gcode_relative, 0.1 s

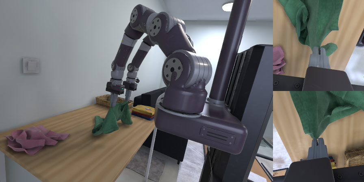R 442 -247 215, 6 -1 -100, 100 0 6, 1. L 438 -57 217, 5 -3 -100, -100 0 -5, 2. Base. Camera 39 582 463, 37 -91 -19, -90 -40 14

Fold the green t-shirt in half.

T1 G91 G1 X5.8 Y0.1 Z13.4 A-0.2 B-0.7 C0.0 S2.6
T2 G91 G1 X5.6 Y0.0 Z14.0 A-0.5 B-0.9 C0.0 S3.0
